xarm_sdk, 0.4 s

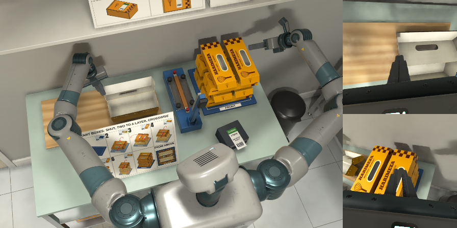R 744 -487 313, 53 43 -73, 26 -90 -34, 14. L 775 251 140, -3 -19 -98, 14 -97 18, 0. Base. Camera -165 203 1578, 45 -15 -88, -26 -97 3
right.set_servo_cartesian([744.0, -487.1, 313.4, -155.2, -36.1, 0.9])
right.set_gripper_position(92)
left.set_servo_cartesian([775.3, 251.3, 140.0, 169.6, 3.3, 7.4])
left.set_gripper_position(0)
base.move(0.0, 0.0, 0.0)

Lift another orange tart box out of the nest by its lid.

right.set_servo_cartesian([743.9, -487.2, 313.4, -155.2, -36.1, 0.8])
left.set_servo_cartesian([774.9, 253.1, 112.3, 169.2, 3.1, 7.2])
base.move(0.0, 0.1, 0.0)
